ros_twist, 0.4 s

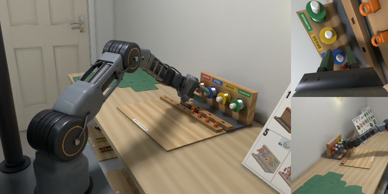R 703 248 894, 82 -37 -44, -37 25 -90, 36. Base. Camera -4 -639 1314, 40 84 -37, 90 -43 2

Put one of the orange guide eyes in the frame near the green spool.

twist: {linear: {x: -0.009, y: -0.028, z: 0.005}, angular: {x: -0.38, y: 0.37, z: 0.50}}
gripper: {position: 0.036}
cmd_vel: {linear: {x: 0.000, y: 0.000}, angular: {z: 0.000}}
